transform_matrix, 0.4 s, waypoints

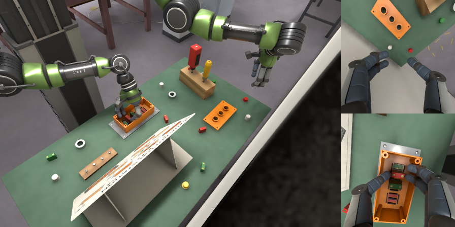R 281 59 902, -3 -28 -96, -96 -25 10, 33, tips 0 -25 145, 12 27 147, -12 23 146. L 610 480 1068, 0 0 -100, -62 78 0, 40, tips 0 29 145, 12 -28 146, -12 -28 146. Base. Camera 736 -222 1604, -37 48 -79, 74 67 6
right matrix: 0.273 -0.962 -0.026 0.281 -0.926 -0.255 -0.280 0.059 0.263 0.101 -0.960 0.902; gripper: 0.033; thumb: 0.000 -0.025 0.145; index: 0.012 0.027 0.147; middle: -0.012 0.023 0.146
left matrix: -0.785 -0.620 0.000 0.610 -0.620 0.785 0.000 0.480 0.000 0.000 -1.000 1.068; gripper: 0.040; thumb: 0.000 0.029 0.145; index: 0.012 -0.028 0.146; middle: -0.012 -0.028 0.146
base: 0.000 0.000 0.000

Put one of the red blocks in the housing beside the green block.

right matrix: 0.271 -0.962 -0.026 0.282 -0.925 -0.253 -0.282 0.059 0.265 0.100 -0.959 0.906; gripper: 0.079; thumb: 0.000 -0.054 0.146; index: 0.012 0.028 0.147; middle: -0.012 0.058 0.147
left matrix: -0.785 -0.620 0.001 0.610 -0.620 0.785 0.000 0.480 -0.001 -0.001 -1.000 1.067
